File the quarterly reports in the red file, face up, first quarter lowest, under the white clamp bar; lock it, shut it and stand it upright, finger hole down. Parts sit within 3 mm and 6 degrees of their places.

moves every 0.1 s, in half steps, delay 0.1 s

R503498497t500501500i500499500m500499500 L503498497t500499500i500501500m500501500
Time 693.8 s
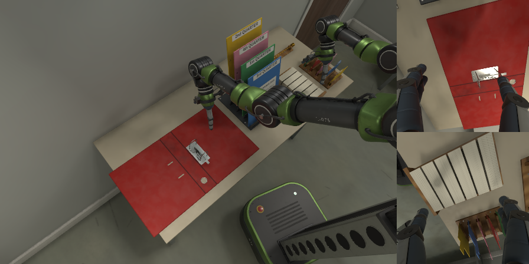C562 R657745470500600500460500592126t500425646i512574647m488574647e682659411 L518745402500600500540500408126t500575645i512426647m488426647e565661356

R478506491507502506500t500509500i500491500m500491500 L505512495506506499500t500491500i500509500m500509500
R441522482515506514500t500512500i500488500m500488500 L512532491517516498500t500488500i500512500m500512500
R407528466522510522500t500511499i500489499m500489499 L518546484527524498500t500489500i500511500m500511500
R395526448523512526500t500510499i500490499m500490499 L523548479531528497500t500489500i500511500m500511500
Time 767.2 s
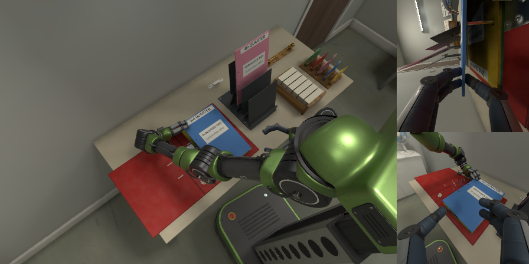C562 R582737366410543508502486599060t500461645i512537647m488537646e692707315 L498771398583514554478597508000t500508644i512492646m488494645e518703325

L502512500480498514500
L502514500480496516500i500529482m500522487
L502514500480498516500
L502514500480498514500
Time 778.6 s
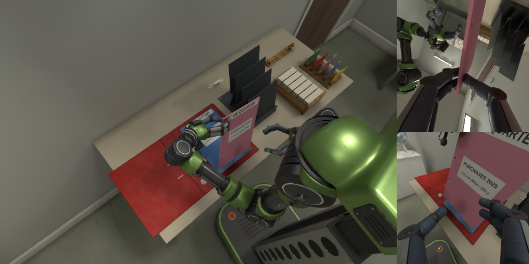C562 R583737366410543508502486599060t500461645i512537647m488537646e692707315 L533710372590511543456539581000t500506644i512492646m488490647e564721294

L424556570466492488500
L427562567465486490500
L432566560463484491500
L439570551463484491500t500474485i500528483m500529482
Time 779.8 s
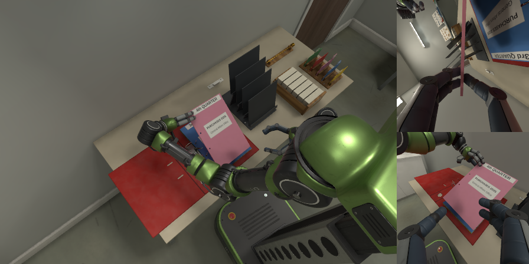C562 R582737366410543508502486599060t500461645i512537647m488537646e692707315 L502748397582520554461588527000t500507645i512491647m488493645e533713315

L480588508467490482500
L485584503470492479500
L488578499474494481500
L492560498479496485500
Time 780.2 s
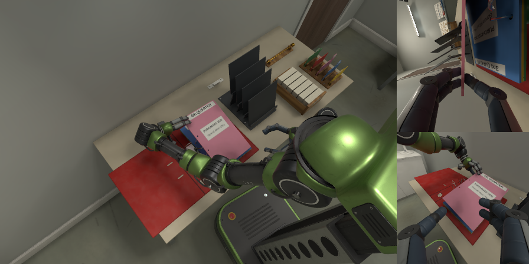C562 R582737366410543508502486599060t500461645i512537647m488537646e692707315 L498761398582520554470595510000t500507645i512491647m488493645e526709320

L497534497
hold
hold
hold
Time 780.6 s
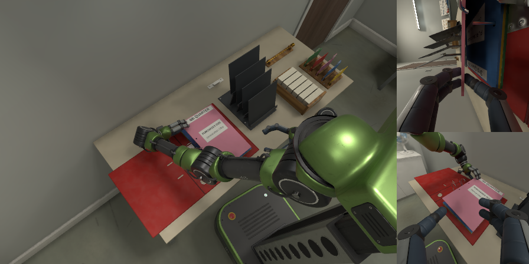C562 R582737366410543508502486599060t500461645i512537647m488537646e692707315 L497769398582519554477597501000t500507645i512491647m488493645e520704324

hold
hold
Li500529482m500526485
L502498500
hold
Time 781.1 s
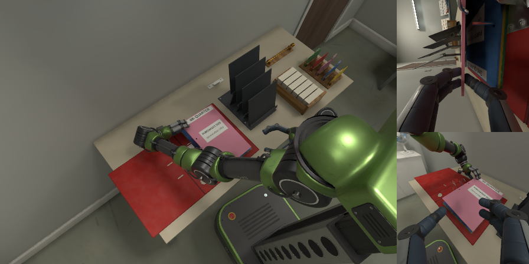C562 R582737366410543508502486599060t500461645i512537647m488537646e692707315 L497769398582520554477597500000t500507645i512492646m488493645e520704324

hold
L501498496504500501500
L499500494506500499500
hold
hold
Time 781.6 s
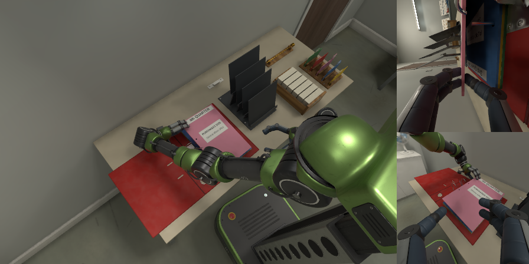C562 R582737366410543508502486599060t500461645i512537647m488537646e692707315 L497769398582518554477597502000t500507645i512492646m488493645e520704324

L500498498
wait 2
L502500499504500499500
L502502499507500497500
L502504499509502496500
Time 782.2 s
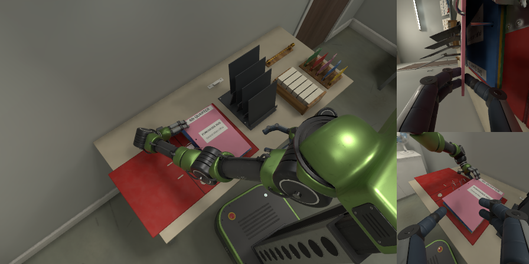C562 R582737366410543508502486599060t500461645i512537647m488537646e692707315 L497770398582517555478597504000t500507645i512492646m488493645e519703324

L502504500509502498500
L502504500507502497500
L504504501504502501500
L502506500495502505500
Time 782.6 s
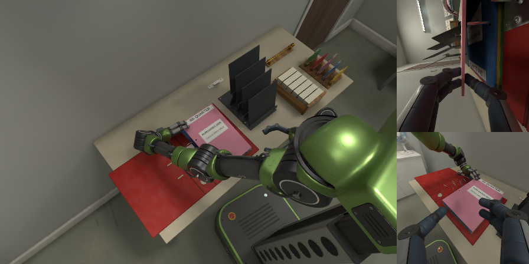C562 R582737366410543508502486599060t500461645i512537647m488537646e692707315 L497770398583512555480598508000t500507645i512492646m488493645e516701326

L504508501487500511500
L502512500480498514500m500525486
L504514501478498515500
L502514500478498515500
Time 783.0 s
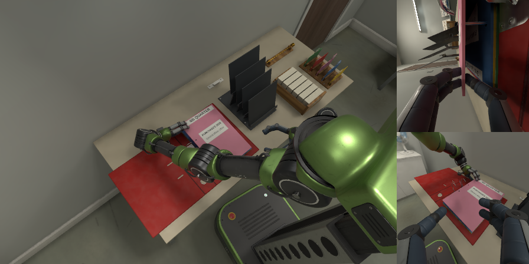C562 R582737366410543508502486599060t500461645i512537647m488537646e692707315 L497773398582521554475597501000t500508645i512492646m488494645e519703325

L502512500480498516500
L502512499479498518500
L504510501479498518500t500471483i500529482m500523487
L504510501479498518500
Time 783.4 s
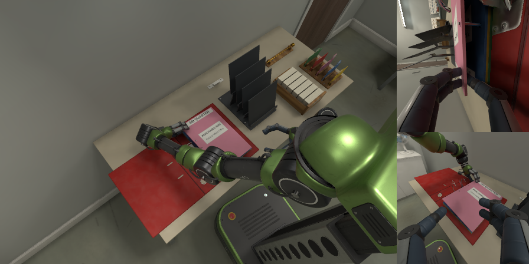C562 R582737366410543508502486599060t500461645i512537647m488537646e692707315 L497775398579535551466593489000t500509645i512492646m488495645e524706325

L502508500481498518500
Lt500469481i500527483m500522487
L502504499494500509500
hold
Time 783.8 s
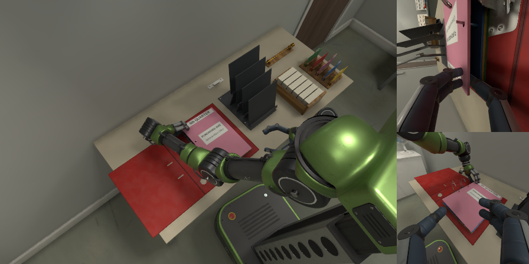C562 R583737366410543508502486599060t500461645i512537647m488537646e692707315 L497777398575546548459589480000t500510646i512493645m488494645e526707324

hold
hold
R499488520497514497500t500504500i500496500m500496500 L500500498494498509500t500476486i500521488m500517491
R499476541495528497500t500512500i500488500m500488500 L501496496490498518500t500491497i500508497m500506498
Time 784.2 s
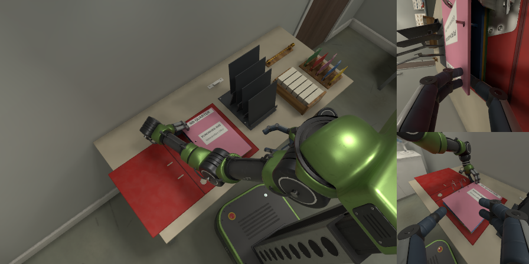C562 R582737366410543509504486599058t500462645i512537647m488537646e692707315 L497777398574547548457588478000t500510646i512493645m488494645e527708324

R498466559493540496500t500512500i500488500m500488500 L499494496484498525500t500501500i500499500m500499500
R499464564493544496500t500512500i500488500m500488500 L499490496483500529500t500501499i500498500m500498500
R501464566493544496500t500504499i500497499m500497499 L499488498483500529500t500502499i500496500m500496500
R501466566493544496500t500514495i500488496m500489497 L497490495485500527500t500502499i500496500m500496500
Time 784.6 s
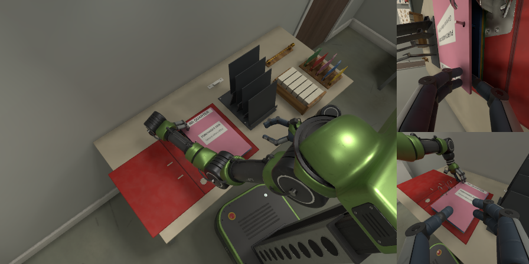C562 R582731377416547528527491596032t500475645i512524647m488524646e692707315 L496776398565562543445578470006t500514647i512490646m488492645e533711323

R502466568492544498500t500502500i500498500m500498500 L484492488490498518500t500508499i500489501m500489501
R504468569492544498500t500511497i500491498m500491498 L474492479t500508499i500489501m500489501
R506468569492544498500t500498503i500501502m500501502 L467482476t500507499i500494501m500493501
R506470569494544499500t500505499i500495499m500496499 L467466476t500503498i500499500
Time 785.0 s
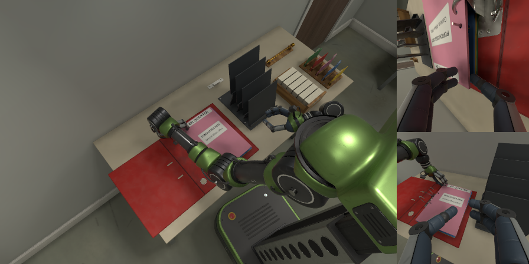C562 R582727388425550544548494588018t500483643i512518645m488518645e691708316 L493775396560569540439572466023t500522646i512481646m488482646e534711322

R508470570494544501500t500495502i500503501m500502501 L474440481t500499499
R510472570494544501500m500502501 L481420485t500501500i500497500m500496500
R514472571494544501500i500503501 L484416482502494499500
R514474571494544501500 L482430471503486495500
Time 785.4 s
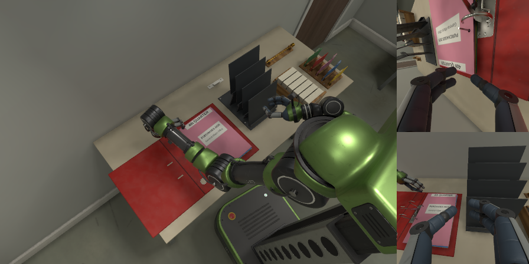C562 R584721403441553561571498570023t500479645i512519646m488520646e688711321 L488763392559569541440572466028t500523645i512479647m488479646e532711321

R516476572493544503500 L475456459504474491500
R514476571495544503500 L469478449507466487500
R516476572495544503500 L466490443508460485500
R516476574495544503500 L465496440508458483500
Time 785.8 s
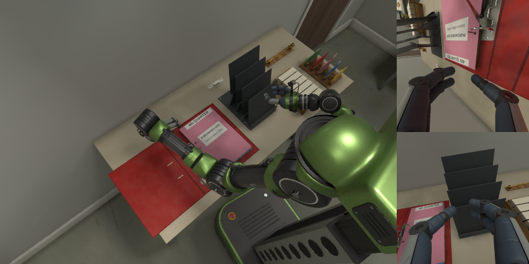C562 R586718414455554571585501553024t500479645i512520646m488520647e685713324 L484758386556565552449576460029t500524645i512477647m488477646e533712317

R517478574495544503500 L465496440508456483500
R517480574495544503500 L465498440508456485500
R517480574495544503500 L467498441508456485500
R518480572495544503500 L467496441510458486500
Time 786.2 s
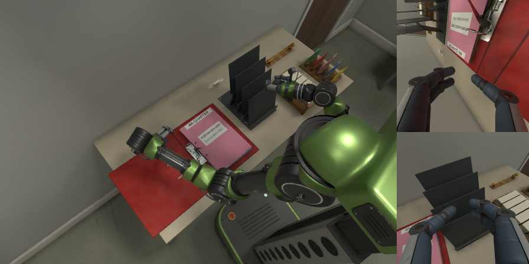C562 R590714429476557579596504526024t500479645i512520646m488520647e676717333 L477757375544557570470582452030t500524645i512477647m488477646e535715308

R518478572495544503500 L467496441510458486500
R515478567495542503500 L465496440510458486500
R511484548497530503500 L467498441508458485500
L467496441508456485500
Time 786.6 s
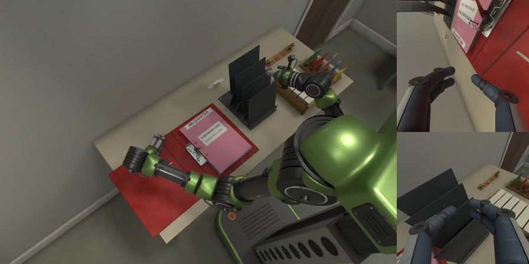C562 R592711440494559581600506503024t500479645i512520646m488520647e668720342 L470757366530549582490587451030t500524645i512477647m488477646e538716303

R505496505500506500500 L467496439508456485500
L467494439510456486500
L467496439510458486500
L467496441510458486500
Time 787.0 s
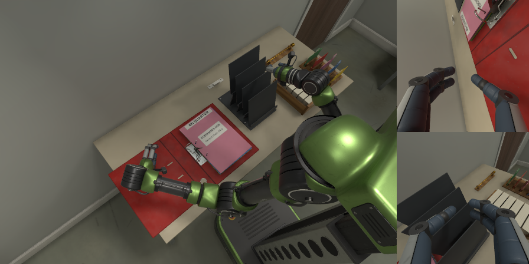C562 R593710441496559581600506500024t500479645i512520646m488520647e667720343 L464756357514544589508589455030t500524645i512477647m488477646e540717299

L469496441508458485500
L467496441508458485500
R502500499 L467496439508458485500
L471496442510460486500
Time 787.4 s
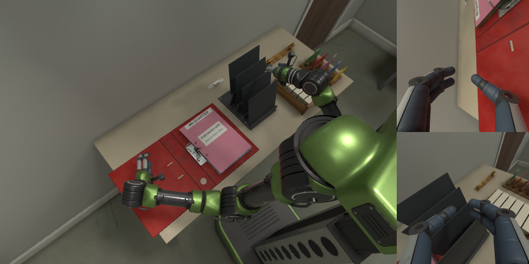C562 R593710441496559581600506500024t500479645i512520646m488520647e667720343 L458756347495539592526589464030t500524645i512477647m488477646e542718296

L481496459506470491500
hold
L497498493
hold
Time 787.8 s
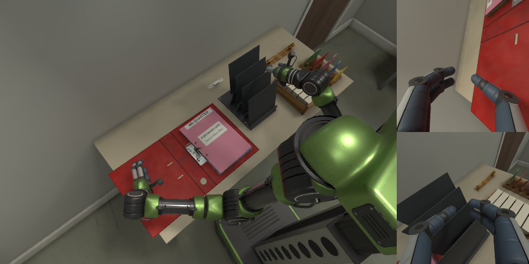C562 R593710441496559581600506500024t500479645i512520646m488520647e667720343 L454755340482536591536589472030t500524645i512477647m488477646e544718294

hold
hold
B501503502
B502512506
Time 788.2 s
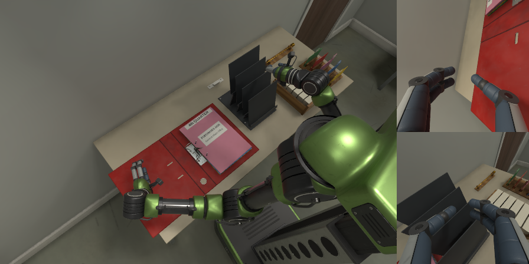C562 R592710441496559581600506500024t500479645i512520646m488520647e667720343 L454756340482537591536589472030t500524645i512477647m488477646e544718294

B504525512
B507538518
B509548524
B509555527
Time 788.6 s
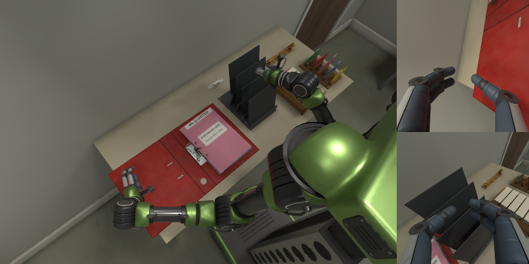C562 R573710435492559581600506505024t500479645i512520646m488520647e651720340 L439755327477537590537589473030t500524645i512477647m488477646e531718285

B510559529
B510559529
B509555528
B508549525
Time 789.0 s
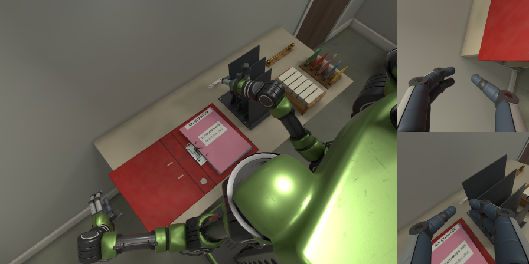C562 R538710420486559580599506514024t500479645i512520646m488520647e625720333 L414756301470537588539589477030t500524645i512477647m488477646e510718268

L508494502500500500500 B507540520
B505529514
L505496503 B503515508
hold
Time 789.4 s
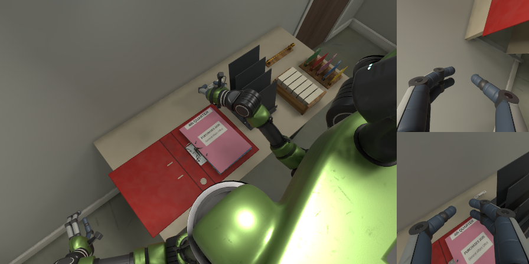C562 R520710411482558579598506518024t500479645i512520646m488520647e612720328 L402756287466536587541589479030t500524645i512477647m488477646e500719259

hold
hold
hold
hold
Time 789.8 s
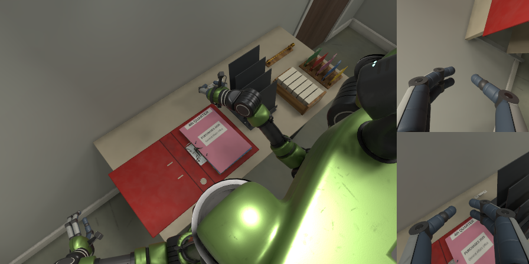C562 R522710412482559579598506518024t500479645i512520646m488520647e612720329 L403755288466537587540589478030t500524645i512477647m488477646e500718259

hold
hold
hold
hold
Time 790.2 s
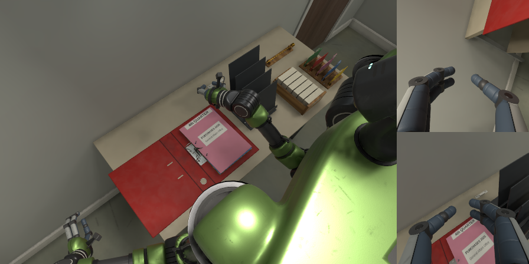C562 R521710411482559579598506518024t500479645i512520646m488520647e611720329 L402756287466537587541589479030t500524645i512477647m488477646e499718259

hold
hold
hold
R502528527495510497500 L493498478503486497500
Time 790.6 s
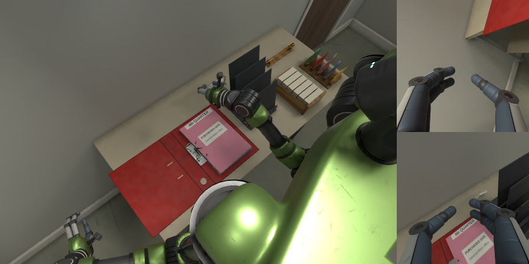C562 R521710412482559579598506518024t500479645i512520646m488520647e612720329 L403756288466537587540589478030t500524645i512477647m488477646e499718259

R503558558492520492500 L484498455508472492500
R503582583488528489500 L480496438511460488500
R504588587487530487500 L478496435513458487500
R506586588487532487500 L478494444513458487500
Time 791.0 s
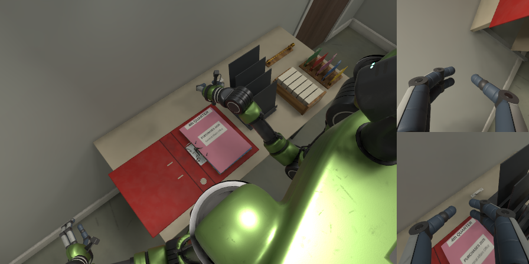C562 R521722423496564577600501504024t500479645i512520646m488520647e605721333 L399755279452535581549587492030t500524645i512477647m488477646e501719257

R506586588486532489500 L479490458516460485500
R508586588486532489500 L479486475519464482500
R508586588486530489500 L482480490523466479500
R510586587484530488500 L482480498525468479500
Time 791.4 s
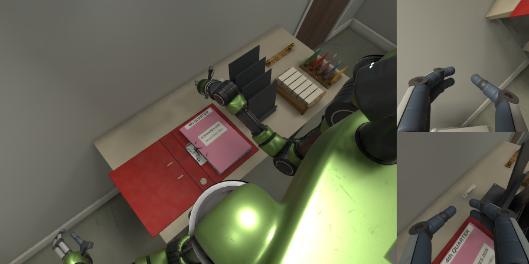C562 R522737438515570570599493486024t500479645i512520646m488520647e594720342 L395753273438532572557581512030t500524645i512477647m488477646e501719257

R512586587484532488500 L483480502528470478500
R514586588484532490500 L485480503528470478500
R518586589484532490500 L487480501528472476500
R522586588483530492500 L489482502526472475500
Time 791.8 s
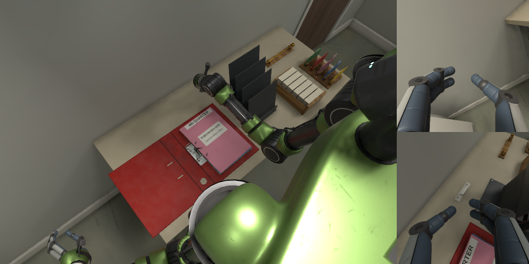C562 R525753453532574559594484469024t500479645i512520646m488520647e584717354 L391750273430530565563569535030t500524645i512477647m488477646e502719257

R527584586483530492500 L491484502527474473500
R533584586483532494500 L493484503527476473500
R535578580482530496500 L495486503527478473500
R530554554488522497500 L498490501519484482500
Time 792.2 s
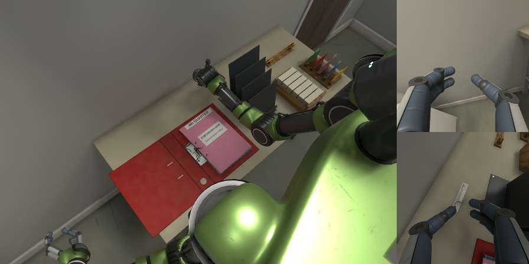C562 R529766466544577546586477455024t500479645i512520646m488520647e577712365 L390748274426532559566554553030t500524645i512477647m488477646e502719257

R518528527 L500494500
hold
L503498497502500500500
hold
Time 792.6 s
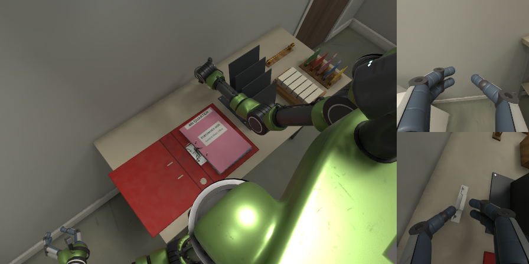C562 R532771471548578539583474450024t500479645i512520646m488520647e572707373 L389747274425533557566546559030t500524645i512477647m488477646e502719257

hold
R505516503 L499494504509494490500
R511532507 L497492505517486479500
R517546508 L497488505525482473500
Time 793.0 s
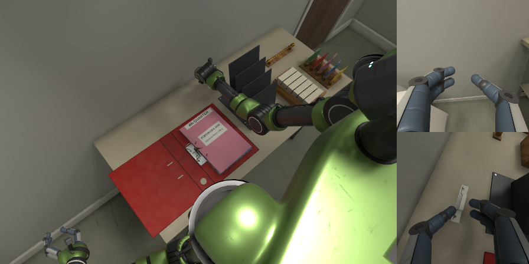C562 R532773472548578539583474450024t500479645i512520646m488520647e572706374 L389747274425534557566540563030t500524645i512477647m488477646e501719257

R519546508t500503500i500496500m500496500 L501488504528480470500
R515540508t500504500m500495500 L503488505530482470500
R511530505t500504500i500496500m500495500 L505488505530484468500
R508518502t500504500i500496500m500495500 L506490508528486468500
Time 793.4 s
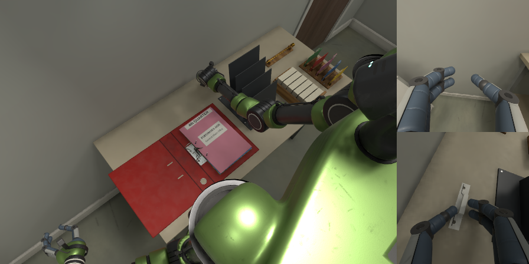C562 R534780473548578539583474450018t500482645i512517646m488517647e572705376 L388746275425538554564520574030t500524645i512477647m488477646e502719257

Rt500504500i500496500m500495500 L508488508529486466500
R504504499t500503501i500496500m500495500 L510488511529488466500
Rt500503501i500495500m500495500 L512486511529488466500
Rt500504500m500500499 L514486511529490466500
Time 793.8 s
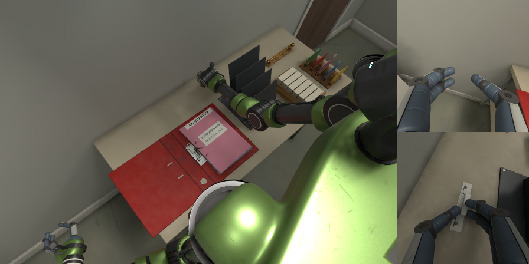C562 R535781473548578540583475450008t500487645i512512646m488513647e572705377 L390744276429543555559494580030t500524645i512477647m488477646e501719257

Rt500504500i500495500m500500499 L514486511528492468500
Rt500499500i500495500 L512490509520496478500
Ri500495500
Rt500501500i500499500
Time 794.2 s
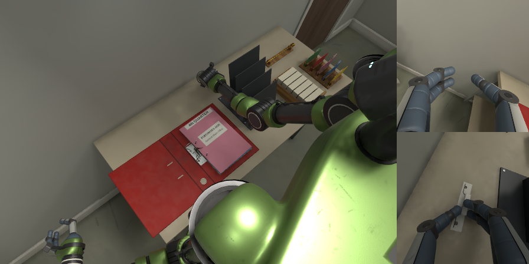C562 R535781473548578540583475450006t500488645i512508647m488514647e572705377 L392742278435547559553472580030t500524645i512477647m488477646e501719257

Rt500505499i500498499m500496499 L502498500
Rt500509497i500496498m500494498
Rt500509496i500494497m500493497
R505486497 L505494503506498493500
R505456497m500493498 L511490507514496483500
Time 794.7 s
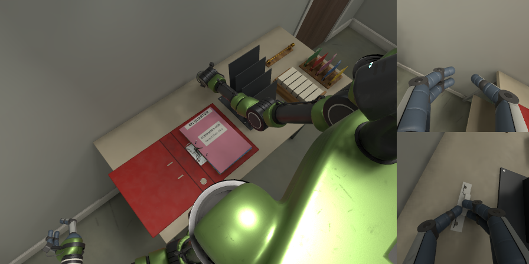C562 R535781474548578540583475450002t500491645i512506645m488513646e571705377 L392742278435547559553472580030t500524645i512477647m488477646e501719257

R501438488498494501500t500506498i500499500 L516486510523496473500
R497444469498484501500t500504499m500493498 L520482513527498465500
R494464445499472504500t500501500i500502501m500494498 L522480513529498464500
R491482426499462504500 L523480516529498464500
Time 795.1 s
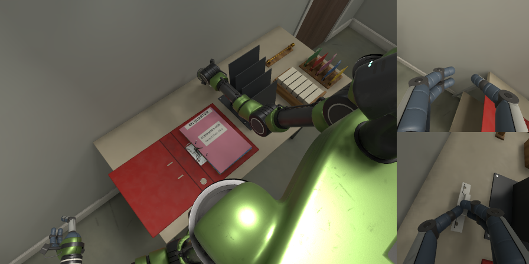C562 R534772469544579542587475457000t500491645i512504645m488514647e576710370 L394740281443550565544451576030t500524645i512477647m488477646e501719257

R491492416499458504500t500503499i500501500m500493497 L520482513523500471500
R493496410499456504500t500504498i500499500 L515488508514500483500
R495496408499454506500t500505497m500493497
R495494406501454506500t500506497i500498499m500492497 L504498501502500499500
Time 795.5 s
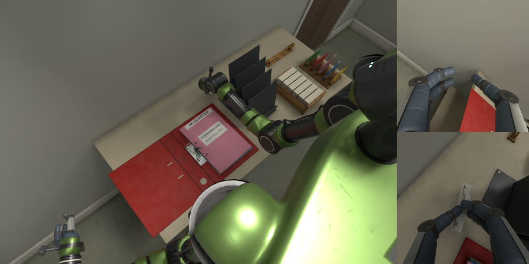C562 R532771457532580551595477477001t500491645i512504645m488513647e584715359 L397738283449550570536439570030t500524645i512477647m488477646e501719257

R498492405501454506500t500507498i500498499m500491497
R500492403501456506500
R503492402499456506500t500506498
R504492404499456506500
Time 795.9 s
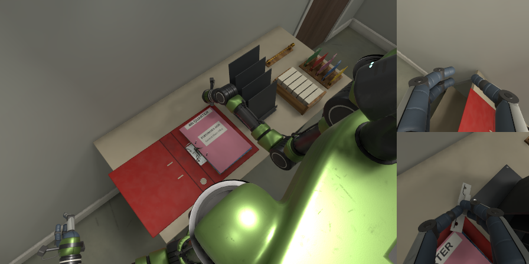C562 R531770438512581557598481507000t500492645i512503644m488514647e597720341 L397738283449550570536438570030t500524645i512477647m488477646e501719257

R506492403499454506500
R508492403501454506500
R508492403501454506500
R510494404500454508500
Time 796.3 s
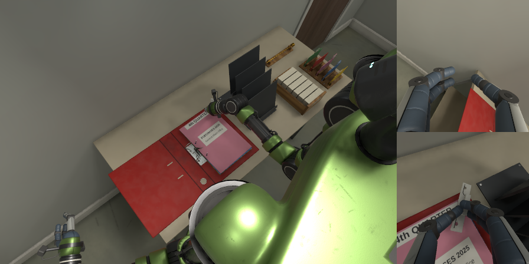C562 R532769422493581558593484533000t500492645i512503644m488514647e607720329 L397738283449550570536438570030t500524645i512477647m488477646e501719257

R510494404498454508500
R510494404498456508500
R510494406500456508500
R512496406500456508500
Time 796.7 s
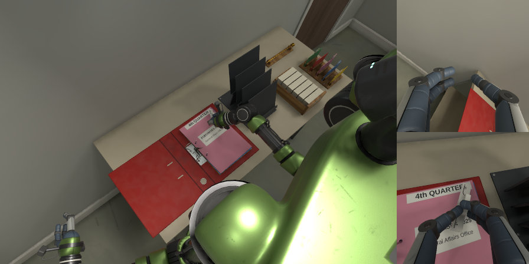C562 R533768405475581554582488557000t500492645i512503644m488514647e616718319 L397738283449550570536438570030t500524645i512477647m488477646e501719257

R514496407500454508500
R514496407500454510500t500504498
R514494407500454510500t500505498m500490496
R514496407500456510500
